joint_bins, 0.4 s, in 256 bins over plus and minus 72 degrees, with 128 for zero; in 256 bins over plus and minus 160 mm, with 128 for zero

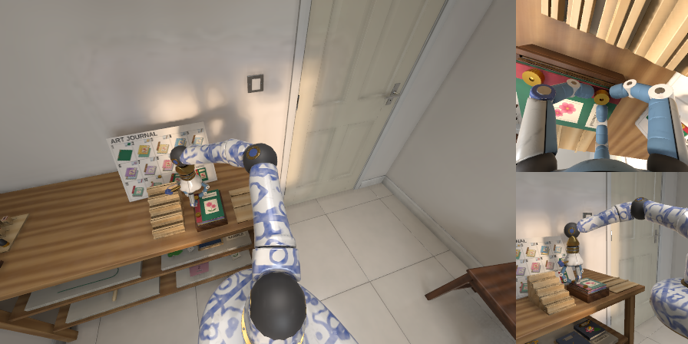R joints -139 -72 -115 79 -67 71 64, 613 -60 879, 0 -1 -100, 84 -55 1, 26, tips 0 -22 132, 18 10 132, -18 10 132. Torso joints 574. Base. Camera 3 98 1602, 55 -46 -70, -65 -76 0

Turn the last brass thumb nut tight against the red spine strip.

130 126 132 129 125 130 41 50 128 128 128 128 128 128 128 128 129 127 128 128 128
